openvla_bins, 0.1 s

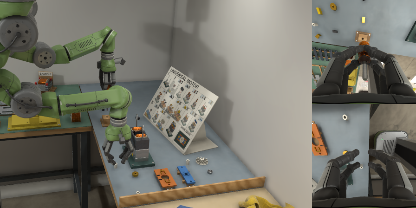R -146 207 1433, -6 91 41, -95 7 -29, 20, tips 18 -18 146, 18 18 147, -18 18 146, -18 -18 146. L -236 -80 1830, -6 91 42, 43 40 -81, 0, tips 20 6 145, 18 -8 145, -18 -6 144, -18 8 145. Base. Camera 1703, 7 -91 -42

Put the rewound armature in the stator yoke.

128 128 128 128 128 128 41 128 128 128 128 128 128 128 128 128 128 128 128 129 130 111 127 129 130 0 128 128 128 128 128 128 128 128 128 128 128 128 128 128 128
